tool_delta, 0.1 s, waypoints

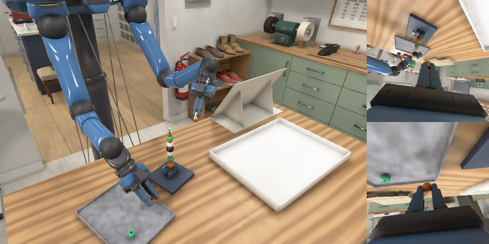R -105 659 574, 59 74 -32, 49 -1 87, 23. L 54 488 863, -26 67 -69, 94 0 -35, 5. Base. Camera 730, 0 52 85, 100 0 0

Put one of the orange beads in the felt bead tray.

R526494530500499500492 L500499500500500500495 B500500500
